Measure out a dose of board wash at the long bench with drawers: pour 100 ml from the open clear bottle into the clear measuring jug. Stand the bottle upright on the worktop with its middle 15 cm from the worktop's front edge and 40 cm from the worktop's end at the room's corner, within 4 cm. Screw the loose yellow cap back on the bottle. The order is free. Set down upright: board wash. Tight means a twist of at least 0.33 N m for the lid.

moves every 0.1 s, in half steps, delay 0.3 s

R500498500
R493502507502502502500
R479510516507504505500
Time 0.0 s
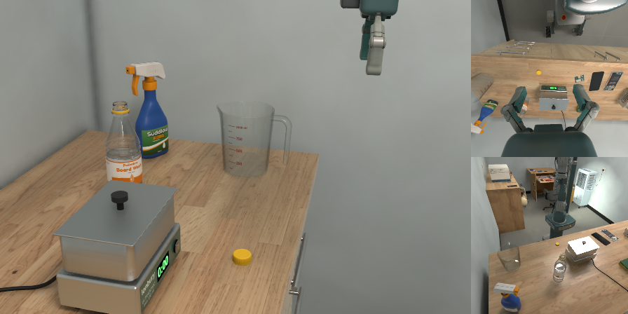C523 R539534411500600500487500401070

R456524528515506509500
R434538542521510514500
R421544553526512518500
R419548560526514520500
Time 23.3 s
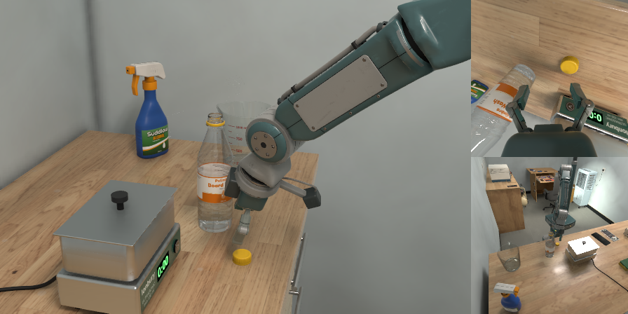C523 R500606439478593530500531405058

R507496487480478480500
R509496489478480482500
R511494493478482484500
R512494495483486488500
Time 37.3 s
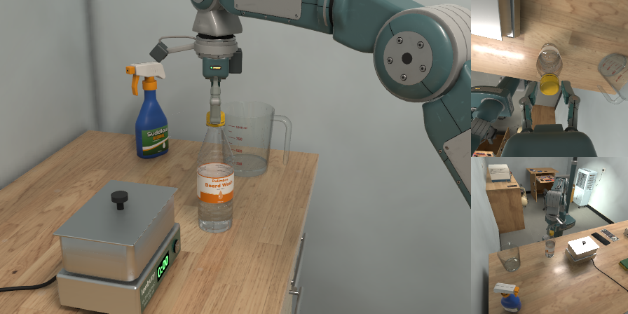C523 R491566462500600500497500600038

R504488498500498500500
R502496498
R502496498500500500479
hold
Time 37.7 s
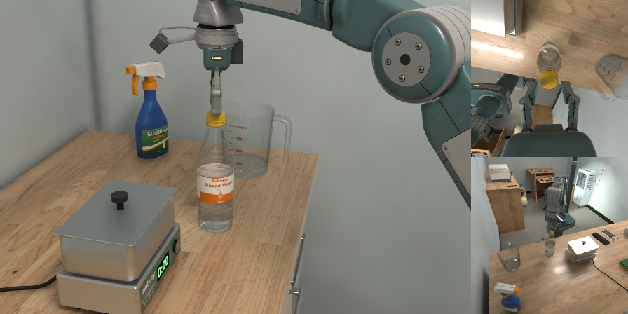C523 R491562463500600500494500600038

hold
hold
hold
R502502498
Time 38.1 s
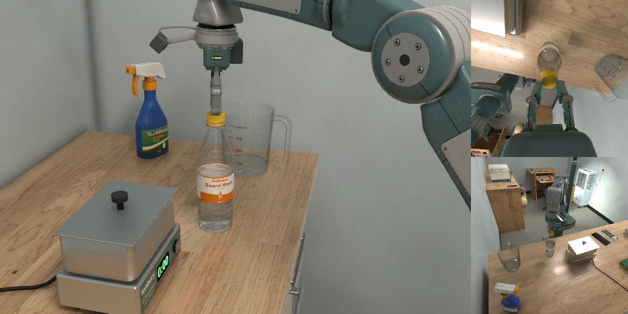C523 R491562463500600500494500600018

R502508498
R502514498
R502522498
R502532500
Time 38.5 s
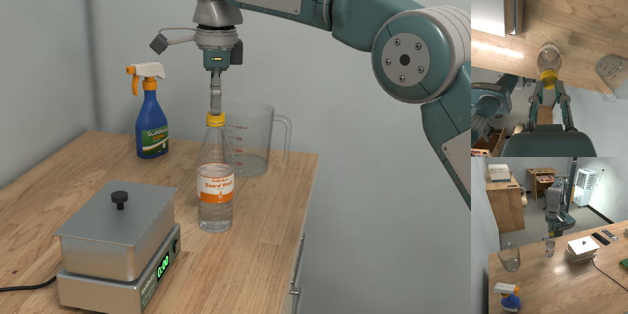C523 R491563463500600500494500600017

R502540500
R502546500
R502548500
hold
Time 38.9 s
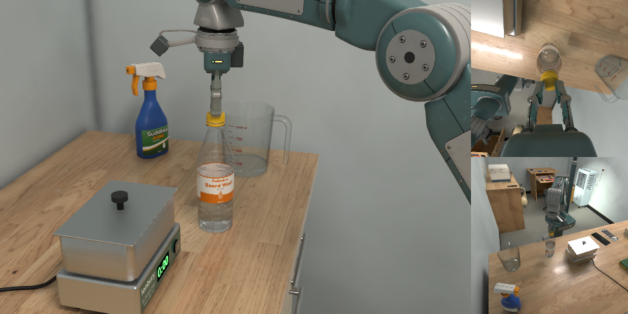C523 R491563462499600502494498600018

R500550502494500497506
hold
hold
hold
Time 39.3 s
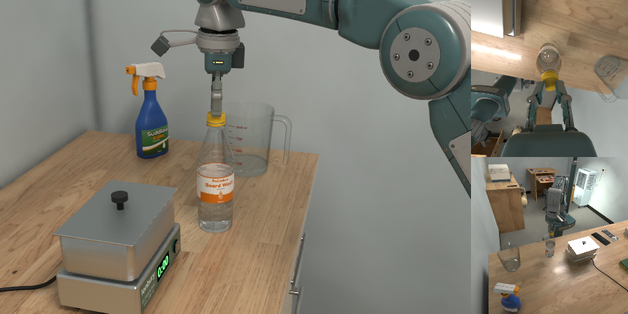C523 R491564462498600503494497600019

hold
R502552502493514495500
R502554502494530497500
R500554502494538497500
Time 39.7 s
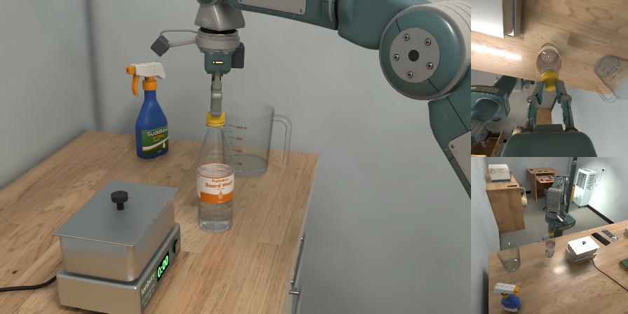C523 R491564462498600503494497600019

R500554502492538497500
R498554500492532497500
R498554500492528497500
R498554500492520497500
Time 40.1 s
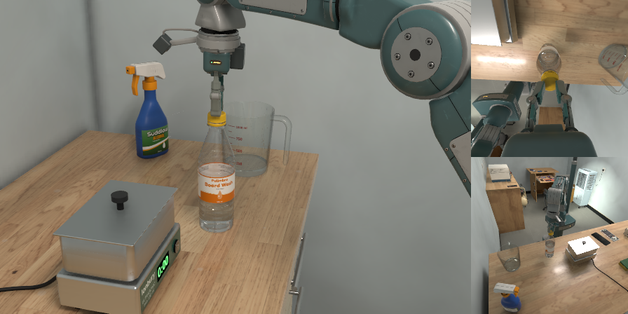C523 R492564462498600503513497599020

hold
R496554500494506499500
R496554500494506499500
R496554500494506497500
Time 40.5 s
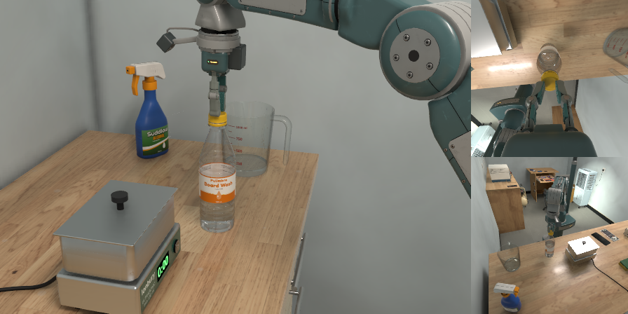C523 R492564462499600503529498596019

R496554500494506497500
hold
hold
R496558500492512499500
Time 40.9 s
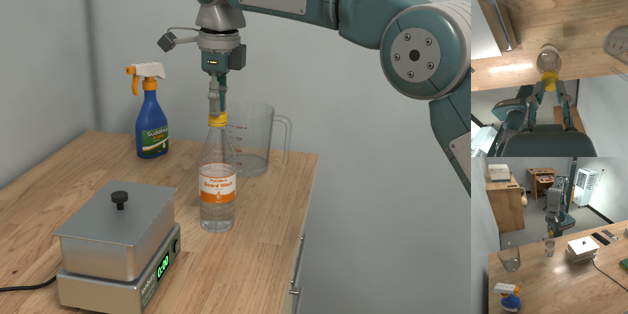C523 R492564462499600503531497595020

R496560500492522499500
R496562502492528499500
R494562503494530499500
R494560503494530497500
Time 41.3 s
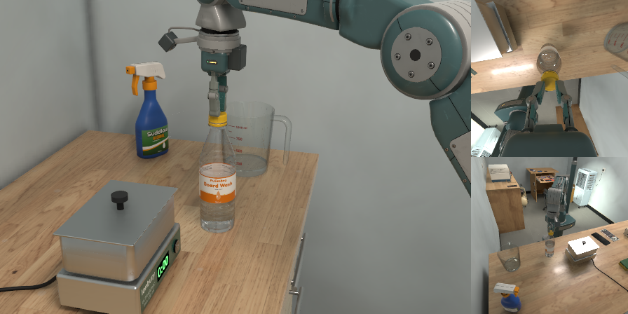C523 R492564462499600503536498593020

R494560503494526497500
hold
hold
R494560505496504498500
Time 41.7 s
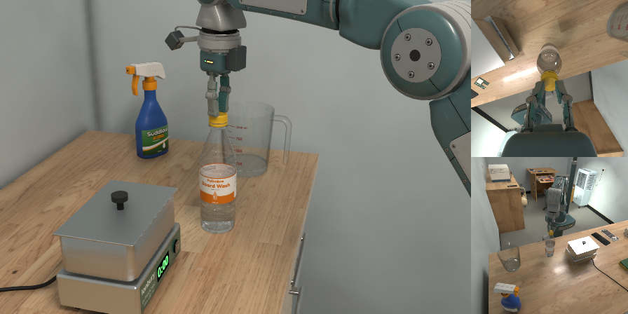C523 R492564462499600502553499584021

hold
hold
R494536505
R494514505
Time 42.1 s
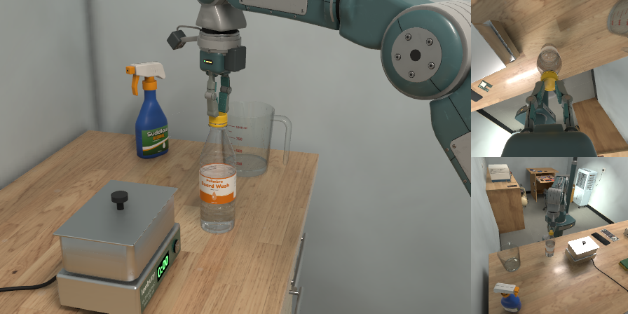C523 R492564462499600503556499583021

R494502505
R498492504498502500510
R500474502498500500510
R502454500500500500540
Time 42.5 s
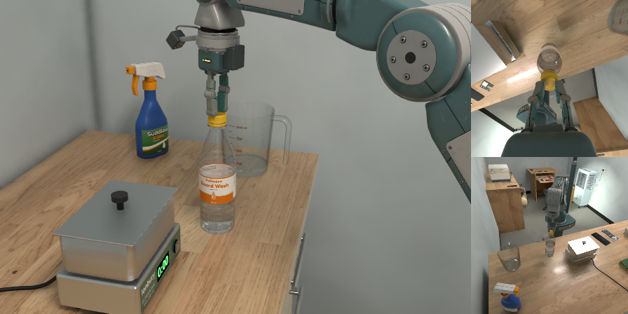C523 R491563462500600501557499582017

R502432498500500500540
R500418500500500500540
R502422500500500500537
R504442498
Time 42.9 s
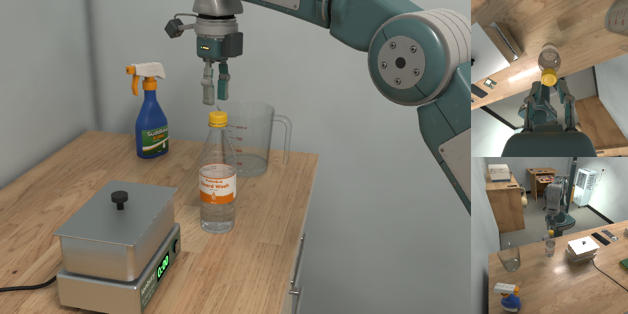C523 R491557463500600500557500582029

R506468495
R504488496
hold
hold
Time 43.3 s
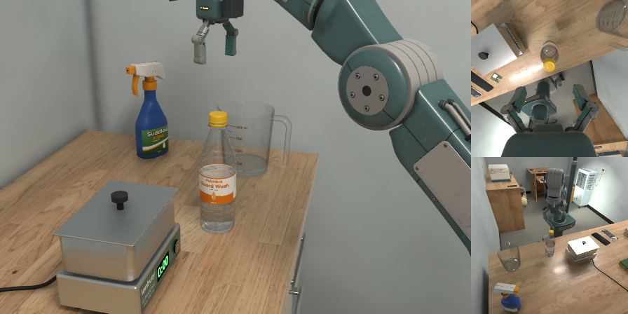C523 R491543463500600500558500582070

hold
hold
hold
hold
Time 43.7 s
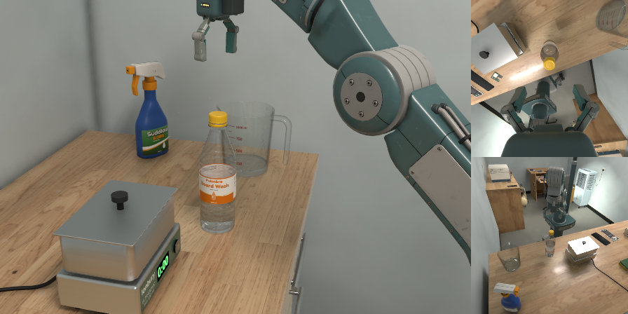C523 R491543462500600500558500582070

hold
hold
hold
hold
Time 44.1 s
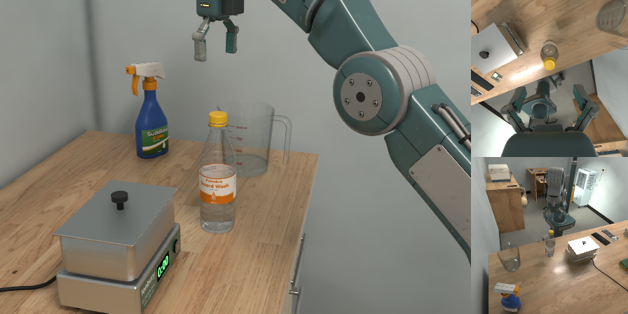C523 R491543462500600500558500582070

hold
hold
hold
hold
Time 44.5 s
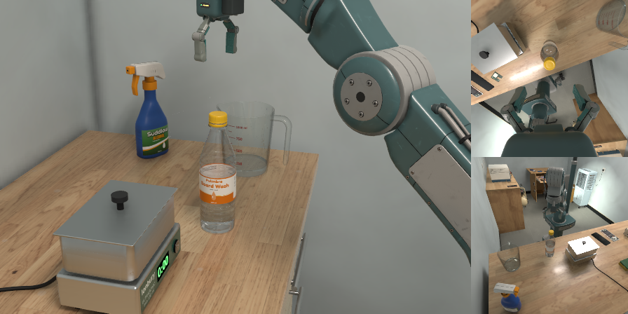C523 R491543462500600500558500582070

hold
hold
hold
hold
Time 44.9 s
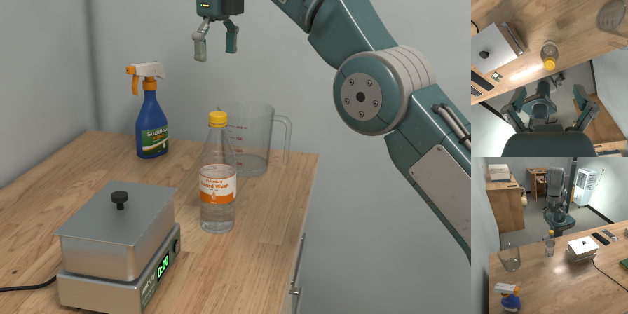C523 R491543462500600500558500582070

hold
hold
hold
hold
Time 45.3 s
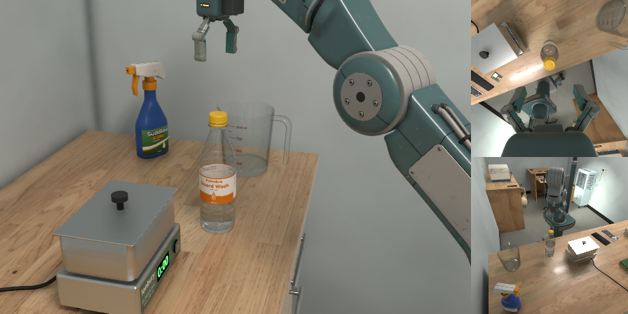C523 R491543462500600500558500582070

done
